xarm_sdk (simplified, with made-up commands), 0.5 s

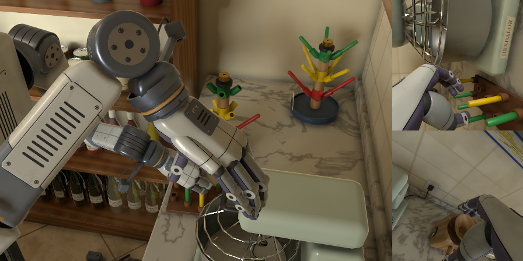R 619 -86 555, 0 0 -100, 100 0 0, 96, tips 15 -12 123, 21 106 124, 4 106 125, -13 107 122, -28 104 102. L 448 280 144, 20 61 -77, -95 31 0, 36, tips 15 -21 124, 24 -72 126, 6 -72 125, -10 -40 66, -21 -39 59. Base. Camera 740 -461 969, -28 72 -63, 93 36 -1
right.set_servo_cartesian([618.6, -86.4, 555.2, -180.0, 0.0, 90.0])
right.set_gripper_position(850)
right.move_thumb(14.9, -12.0, 123.1)
right.move_index(21.1, 105.6, 124.2)
right.move_middle(3.9, 106.3, 125.3)
right.move_ring(-12.6, 106.7, 121.6)
right.move_little(-28.1, 104.4, 102.2)
left.set_servo_cartesian([448.3, 280.5, 144.3, -179.6, 40.0, -107.6])
left.set_gripper_position(315)
left.move_thumb(15.2, -21.5, 124.3)
left.move_index(23.9, -72.2, 125.7)
left.move_middle(6.1, -71.8, 125.4)
left.move_ring(-9.8, -40.1, 66.1)
left.move_little(-21.2, -38.7, 59.4)
base.move(0.0, 0.0, 0.0)

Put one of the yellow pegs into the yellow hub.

right.set_servo_cartesian([618.8, -86.5, 555.1, -180.0, 0.0, 90.0])
left.set_servo_cartesian([453.3, 294.1, 114.8, -180.3, 40.0, -108.1])
left.set_gripper_position(205)
left.move_thumb(15.2, -27.7, 124.3)
left.move_index(23.9, -64.0, 125.8)
left.move_middle(6.1, -64.4, 125.4)
left.move_ring(-9.9, -40.1, 65.7)
left.move_little(-21.0, -38.8, 59.0)
